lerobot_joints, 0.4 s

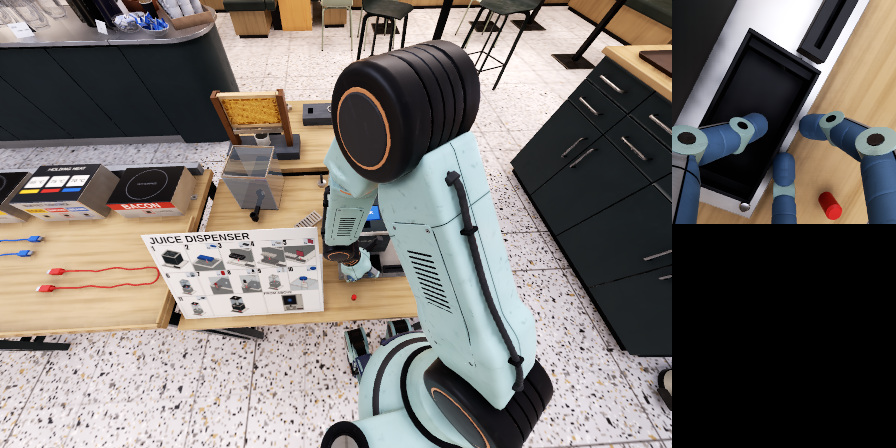R joints -26 32 136 -56 26 -91, 257 62 32, -4 -35 -94, -99 13 -1, 29, tips 0 -22 147, 18 11 146, -20 12 147. Torso joints 247. Base. Camera 40 197 739, 50 -10 -86, -19 -98 0
{"j1.pos": -25.9, "j2.pos": 32.3, "j3.pos": 135.5, "j4.pos": -56.0, "j5.pos": 25.8, "j6.pos": -91.3, "grip.pos": 20, "thumb_x.pos": 0.0, "thumb_y.pos": -22.5, "thumb_z.pos": 146.6, "index_x.pos": 18.4, "index_y.pos": 11.0, "index_z.pos": 146.3, "middle_x.pos": -19.8, "middle_y.pos": 11.5, "middle_z.pos": 146.6, "t1.pos": 247.0, "forward.pos": 0.0, "left.pos": 0.0, "turn_left.pos": 0.0}

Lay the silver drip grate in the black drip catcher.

{"j1.pos": -26.2, "j2.pos": 30.0, "j3.pos": 136.4, "j4.pos": -53.3, "j5.pos": 26.3, "j6.pos": -93.9, "grip.pos": 26, "thumb_x.pos": 0.0, "thumb_y.pos": -28.5, "thumb_z.pos": 146.6, "index_x.pos": 24.7, "index_y.pos": 14.1, "index_z.pos": 146.3, "middle_x.pos": -25.0, "middle_y.pos": 14.5, "middle_z.pos": 146.5, "t1.pos": 247.1, "forward.pos": 0.0, "left.pos": 0.0, "turn_left.pos": 0.0}
